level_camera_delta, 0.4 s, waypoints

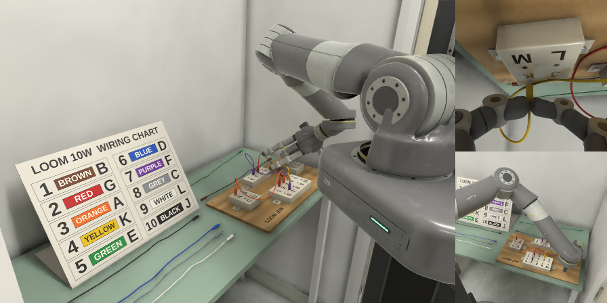R 235 497 1169, -54 68 50, -73 -7 -68, 1, tips 0 -15 158, 30 113 166, 0 9 160, -30 109 170. Base. Camera 562, 0 38 92, 100 -1 0

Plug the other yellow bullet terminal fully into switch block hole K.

R499510500500500500499t500520487i500487507m500471478r500499501 B500500500
